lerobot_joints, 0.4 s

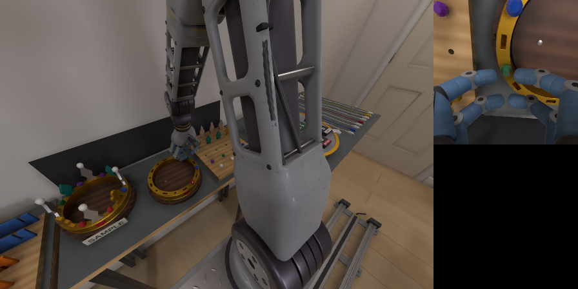R joints 4 18 128 3 29 -104, 742 -29 42, 11 1 -99, -13 99 0, 19, tips 18 -17 130, 18 17 130, -18 10 131, -18 -10 131. Torso joints 344. Camera 301 139 487, 60 -46 -65, -61 -79 0
{"j1.pos": 4.5, "j2.pos": 17.6, "j3.pos": 127.7, "j4.pos": 2.6, "j5.pos": 28.7, "j6.pos": -104.4, "grip.pos": 15, "thumb_x.pos": 18.4, "thumb_y.pos": -17.3, "thumb_z.pos": 129.8, "index_x.pos": 18.4, "index_y.pos": 17.4, "index_z.pos": 130.3, "middle_x.pos": -18.4, "middle_y.pos": 9.8, "middle_z.pos": 130.7, "ring_x.pos": -18.4, "ring_y.pos": -9.9, "ring_z.pos": 130.6, "t1.pos": 344.2}

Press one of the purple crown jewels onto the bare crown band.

{"j1.pos": 15.1, "j2.pos": 17.3, "j3.pos": 125.1, "j4.pos": 4.2, "j5.pos": 31.9, "j6.pos": -114.5, "grip.pos": 17, "thumb_x.pos": 18.4, "thumb_y.pos": -19.3, "thumb_z.pos": 130.8, "index_x.pos": 18.4, "index_y.pos": 18.5, "index_z.pos": 130.3, "middle_x.pos": -18.4, "middle_y.pos": 18.9, "middle_z.pos": 130.5, "ring_x.pos": -18.4, "ring_y.pos": -18.0, "ring_z.pos": 130.4, "t1.pos": 344.2}
